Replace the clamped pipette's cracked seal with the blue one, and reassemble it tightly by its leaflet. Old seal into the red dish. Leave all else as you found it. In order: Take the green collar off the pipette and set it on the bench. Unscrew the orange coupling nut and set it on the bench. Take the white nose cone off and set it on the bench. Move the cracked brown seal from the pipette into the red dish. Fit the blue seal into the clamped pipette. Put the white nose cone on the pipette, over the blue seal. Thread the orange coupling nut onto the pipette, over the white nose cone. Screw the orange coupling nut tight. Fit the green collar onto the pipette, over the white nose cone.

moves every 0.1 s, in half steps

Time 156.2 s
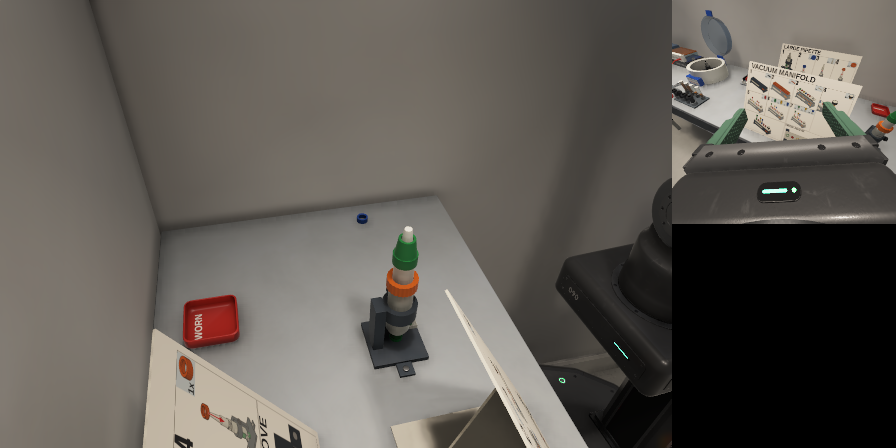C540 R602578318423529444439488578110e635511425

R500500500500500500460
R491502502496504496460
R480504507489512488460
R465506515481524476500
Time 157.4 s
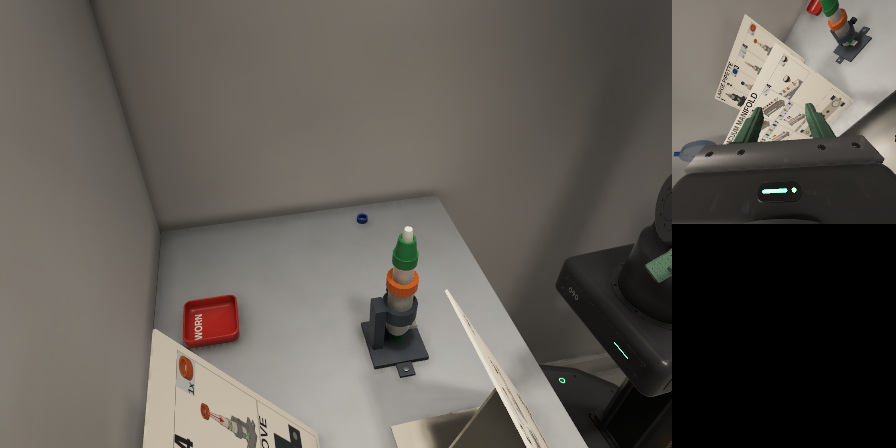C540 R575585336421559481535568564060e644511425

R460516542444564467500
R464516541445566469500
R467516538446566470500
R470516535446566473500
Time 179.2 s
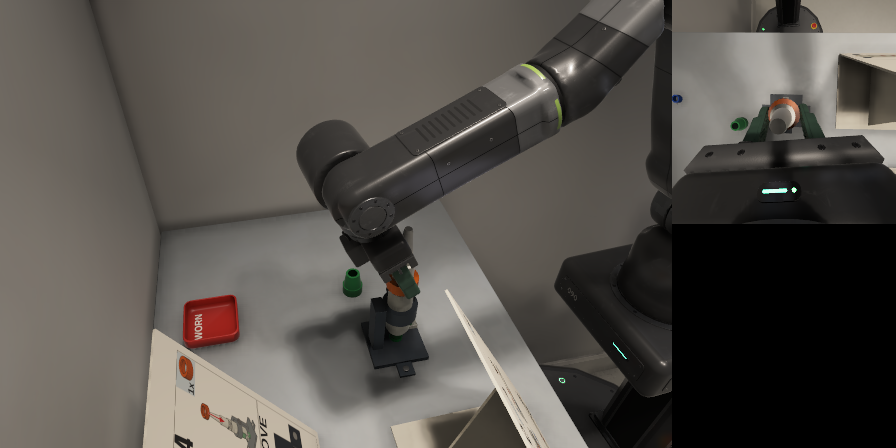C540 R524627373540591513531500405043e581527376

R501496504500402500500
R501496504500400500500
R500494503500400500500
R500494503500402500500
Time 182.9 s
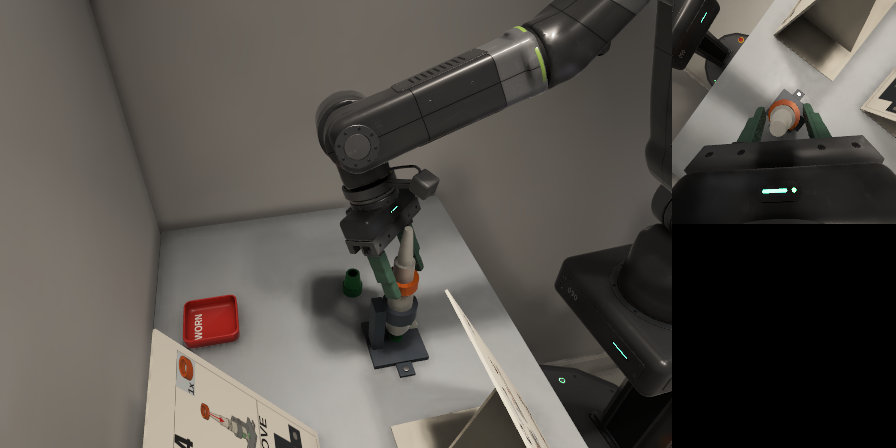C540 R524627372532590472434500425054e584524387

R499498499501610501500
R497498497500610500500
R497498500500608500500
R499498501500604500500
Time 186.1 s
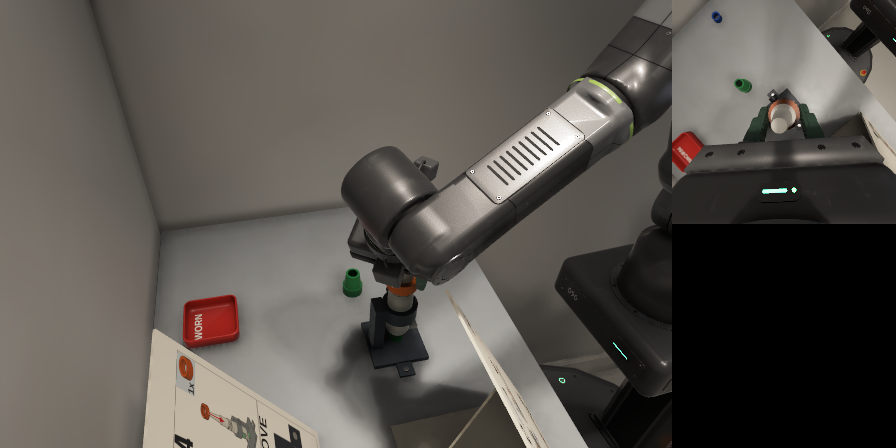C540 R523626374514591540595500468043e590523372

R499496501500402500500
R500494500500402500500
R499494499500400500500
R499494499500402500500
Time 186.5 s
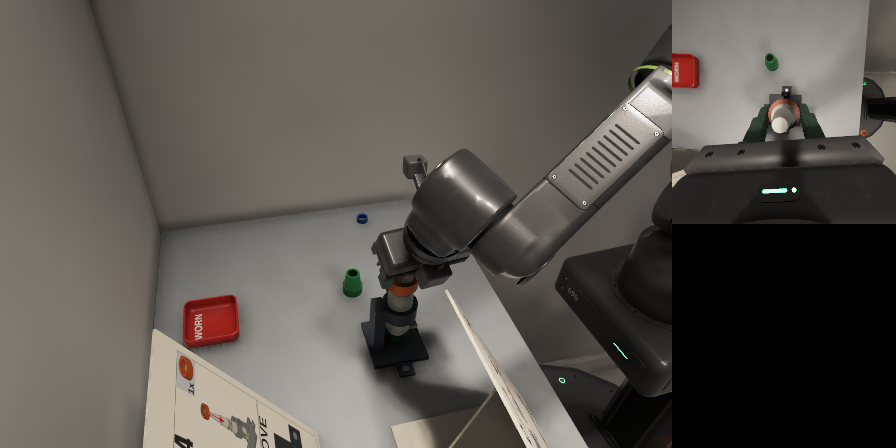C540 R522626374483590539591500541043e601517375

R500494497499404499500
R500494497499408499500
R501494499500426500500
R501494499500450500500
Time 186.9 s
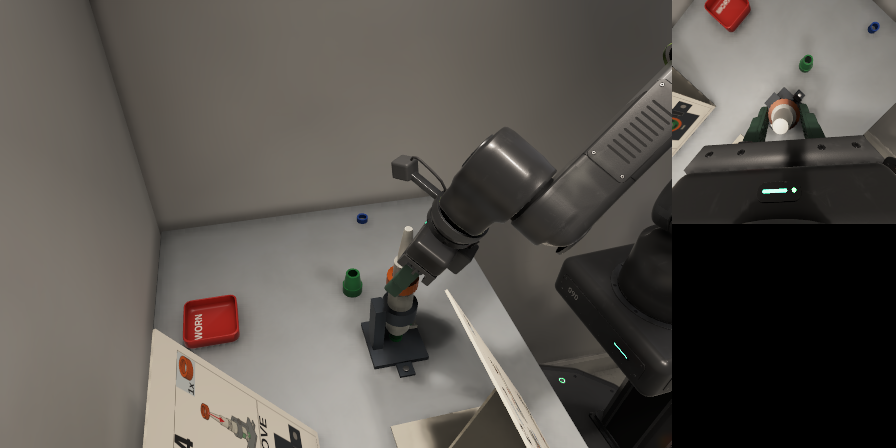C540 R521626373463591520546500589043e610513382

R503494500500474500500
R503494500
hold
hold
R503494500500500500511
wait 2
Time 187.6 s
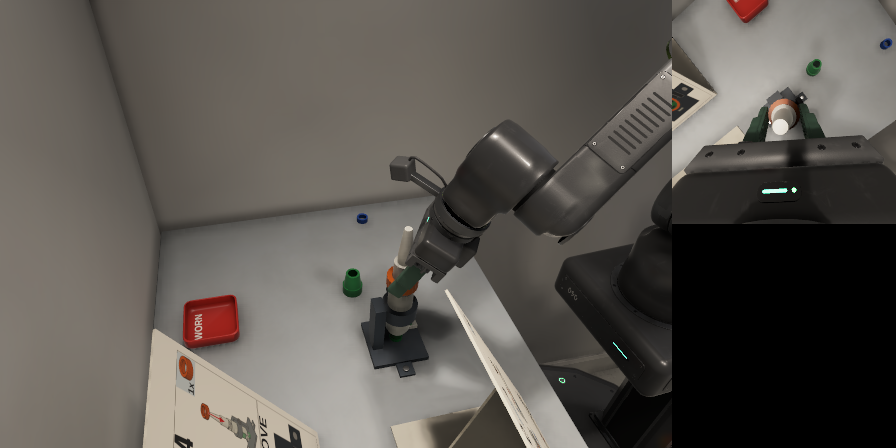C540 R521626373461591515536500593043e611513383

hold
hold
hold
R503502500500508500500
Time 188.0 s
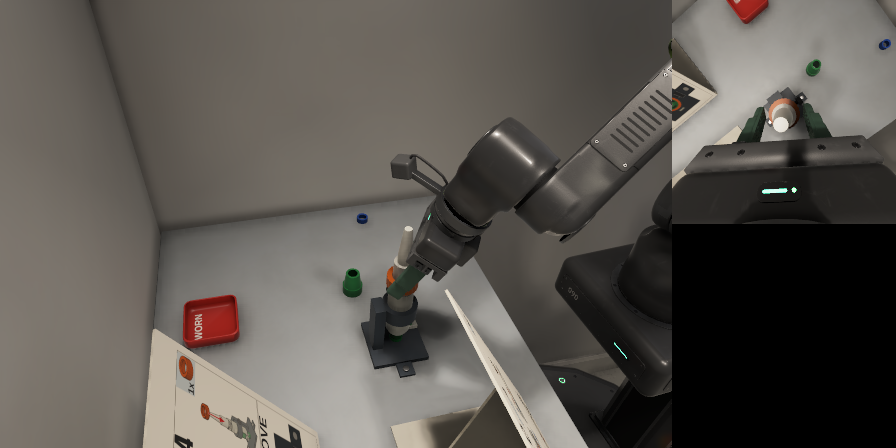C540 R522625373461591515536500593054e611512383

R501504501500528500500
R503504503500554500500
R503502503500582500500
R504500504500600500500
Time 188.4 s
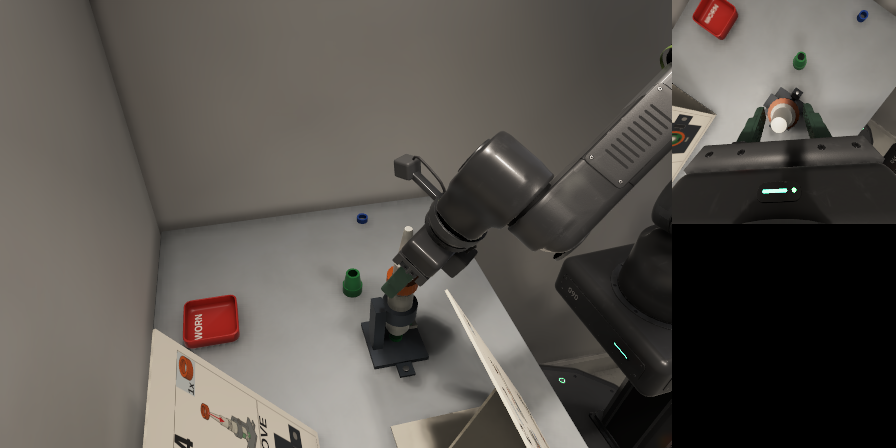C540 R522626374470591529569500572054e606514379

R505500503500608500500
R505500503500610500500
R504500502500610500500
R507498502500610500500
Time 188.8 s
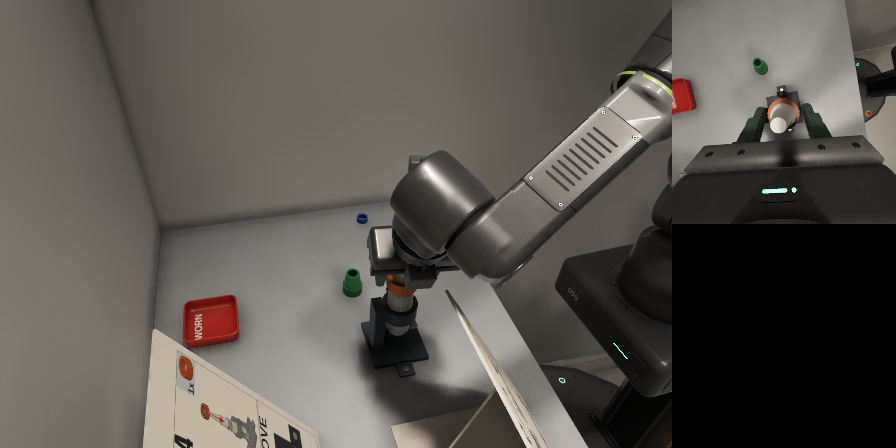C540 R523626374501591542600500498054e594521372

R507498502500612500500
R506498500500612500500
R504500499501610499500
R506498497500610500500
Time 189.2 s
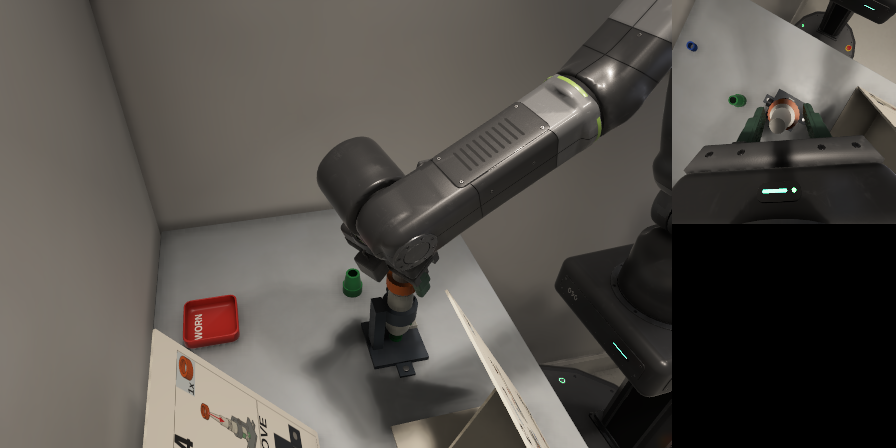C540 R523626373532591528565500424054e583527374

R506498497500610500500
R503498497500610500500
R500500497500610500500
R500498497500610500500
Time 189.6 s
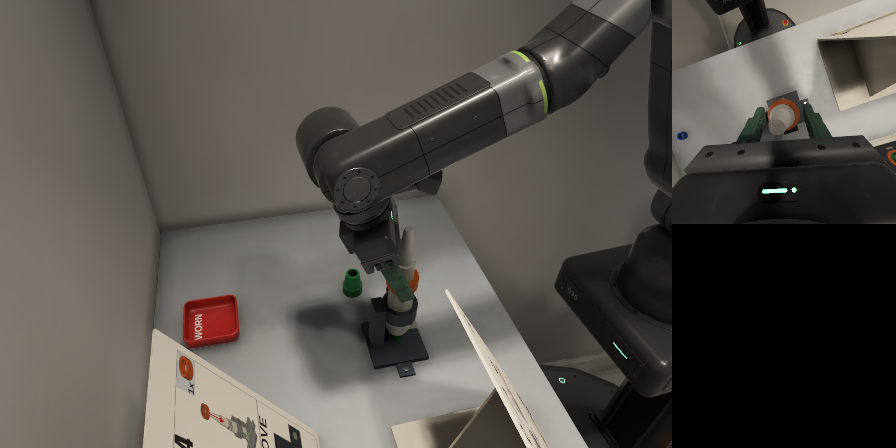C540 R524626373542591495487500401054e580527381

R502498496500610500500
R500498497500612500500
R499498499500612500500
R499498499501610501500
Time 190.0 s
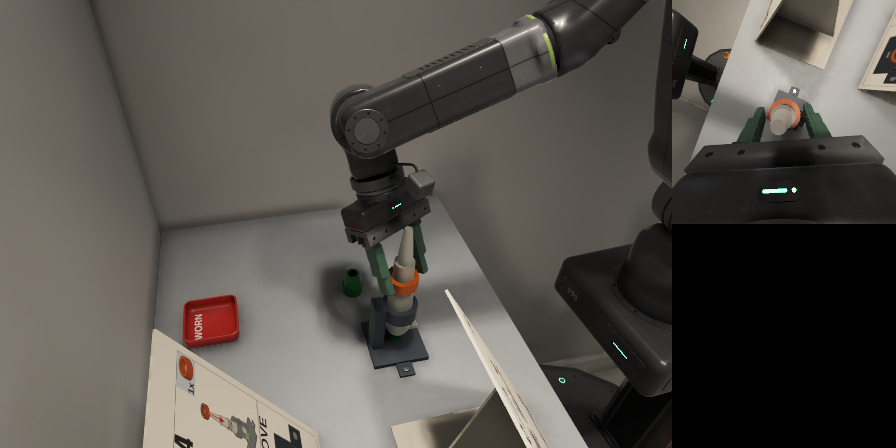C540 R523626372524591465417501444054e587521390

R499498499501606501500
R499498499500594500500
R499498499500570500500
R500498500500542500460
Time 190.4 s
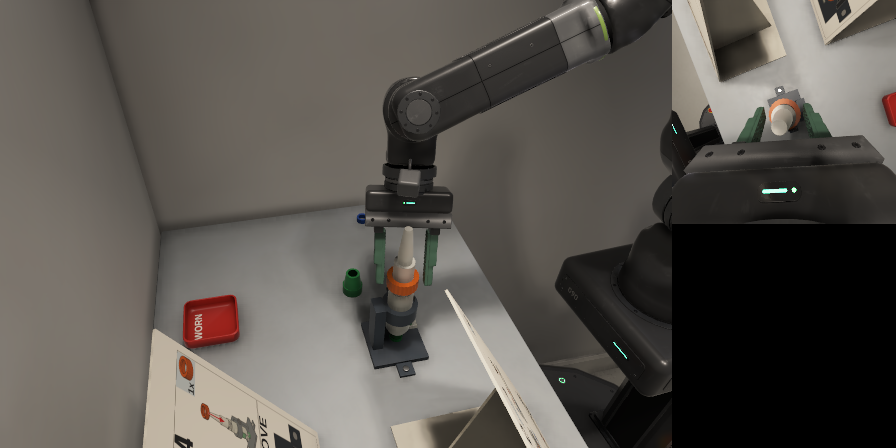C540 R523626372496591458401501510054e599516392

R500498500500518500460
R500498500500504503460
R503500500501498501460
R503500500500498500490
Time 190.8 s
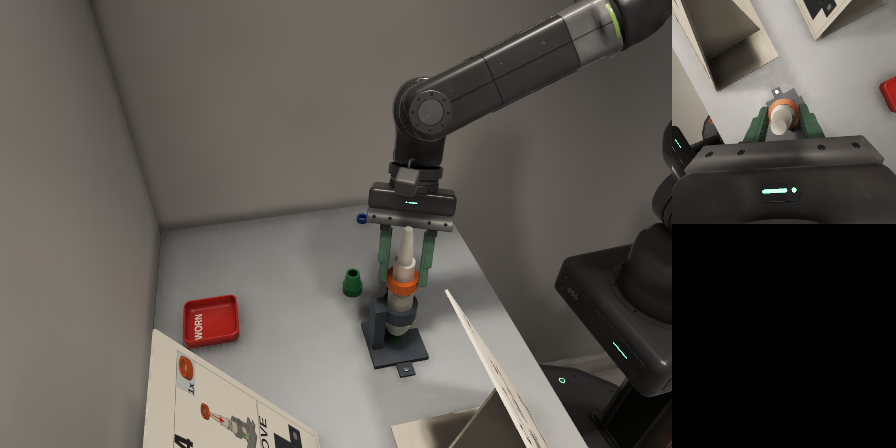C540 R522626372492591458402500518043e600515392

R503500500500500500490
R503500500501492501490
R503500500500474500500
R506500500500452500500
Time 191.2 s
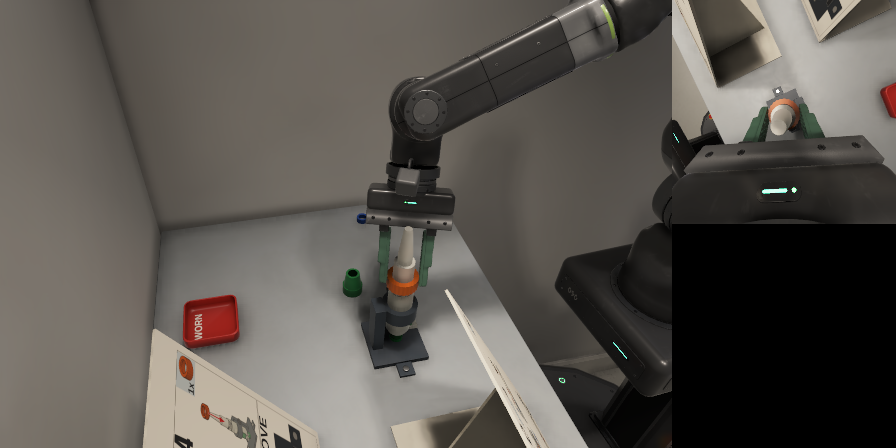C540 R522626372496591458400500510043e599516392

R506500500501428501500
R506500500500410500500
R507498502500402500500
R507498502500400500500
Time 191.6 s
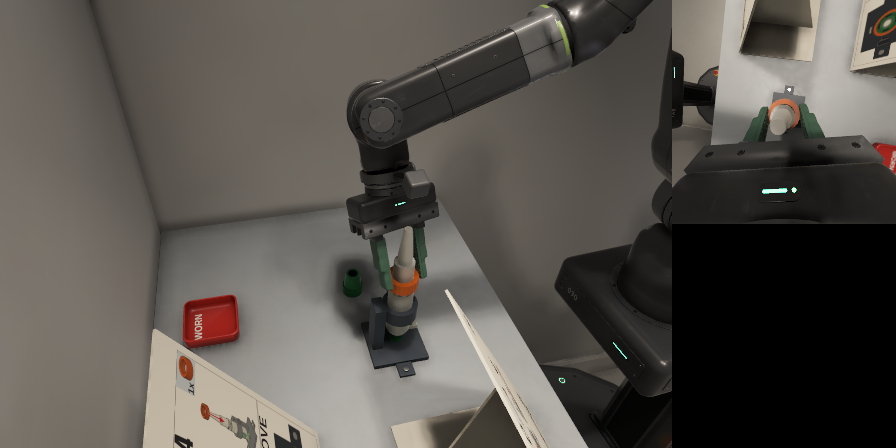C540 R523626372522591464414500449043e588521390

R507498502500400500500
R505498503500400500500
R505498503500400500500
R504498504500402500500
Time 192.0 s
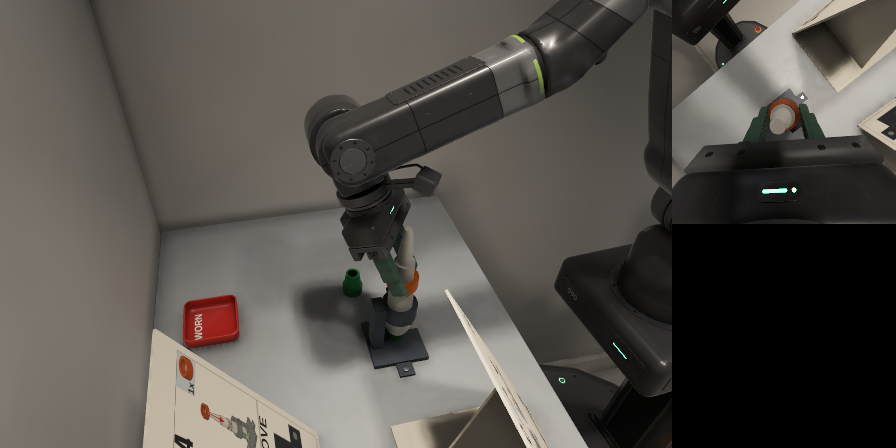C540 R524626372541591489473500404043e581526383

R504498504500402500500
R503498503500402500500
R503496503500402500500
R501496504499402499500
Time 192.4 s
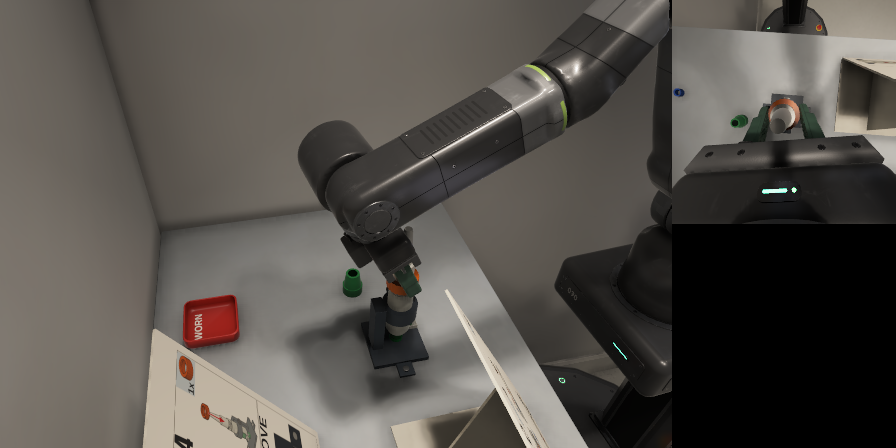C540 R524626373537591519545501411043e582527375

R501496504499400499500
R500496503500400500500
R500496503500402500500
R499496501499402499500
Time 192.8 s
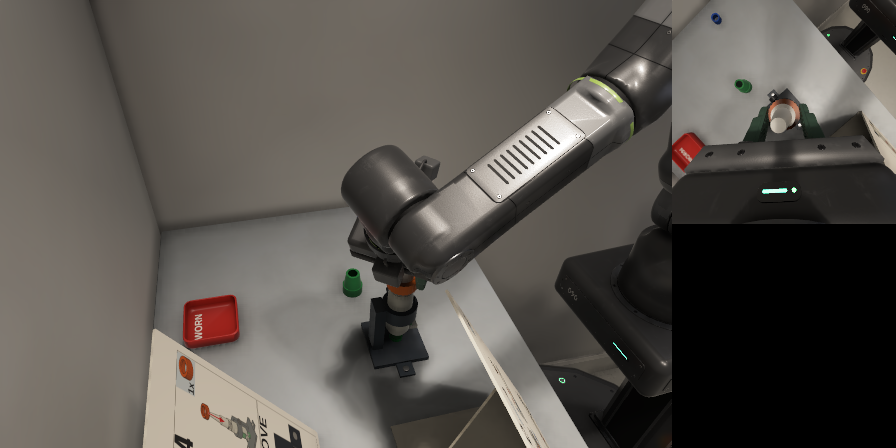C540 R523626374514591540594500466043e590523372

R499496501500402500500
R500496500500402500500
R500496500500402500500
R499494499500402500500
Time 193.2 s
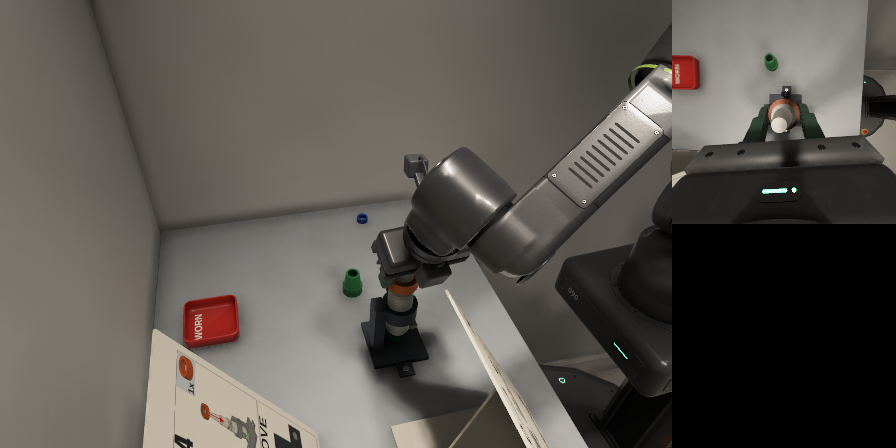C540 R522626374483591539592500539043e601517375

R499494499501402499500
R500494497500402500500
R500494497500404500500
R503494497500416500500
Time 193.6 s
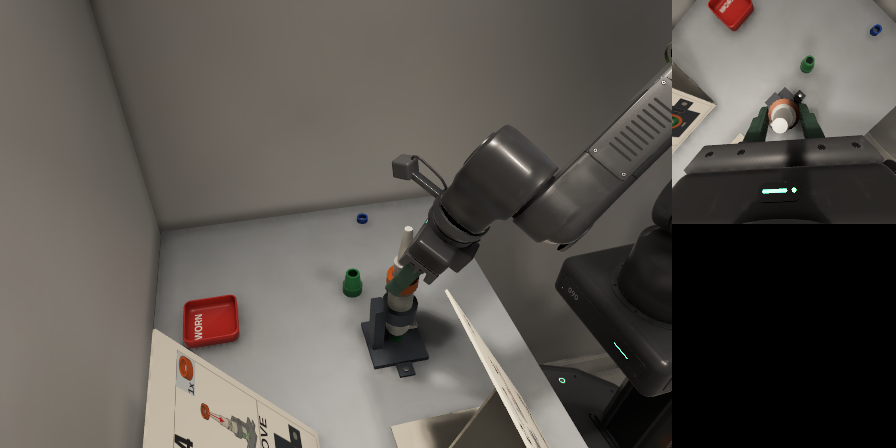C540 R521626373461591517541500591043e610513383

R503494497500438500500
R501496499500462500500
R503498500500484500500
hold
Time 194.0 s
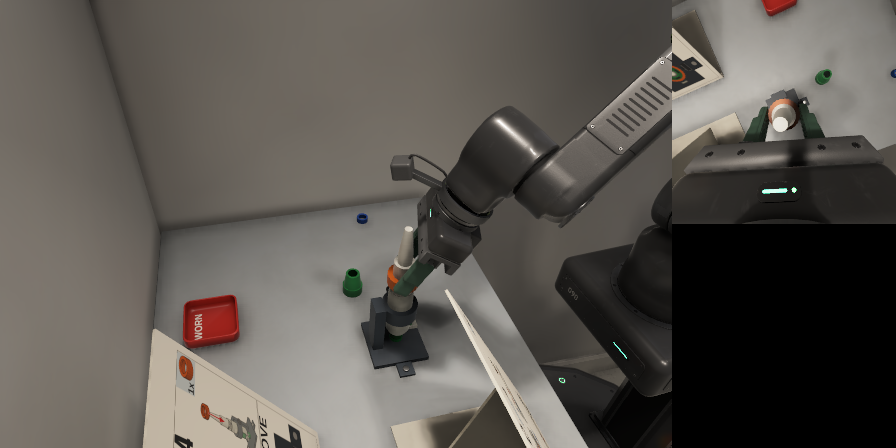C540 R522625373458591505510500599043e614511386

hold
R500478500
R500454500
R501434501
